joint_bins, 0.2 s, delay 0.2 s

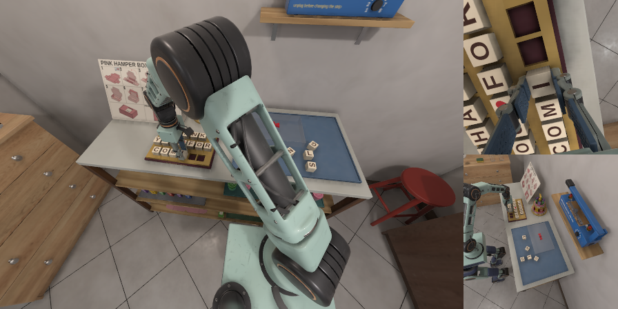R joints -54 39 -6 89 5 52 138, 384 419 867, 0 0 -100, -100 3 0, 33. Torso joints 303. Base. Camera -7 144 1430, 59 7 -81, 12 -99 0

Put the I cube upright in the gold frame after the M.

128 128 128 128 128 128 128 80 128 128 128 128
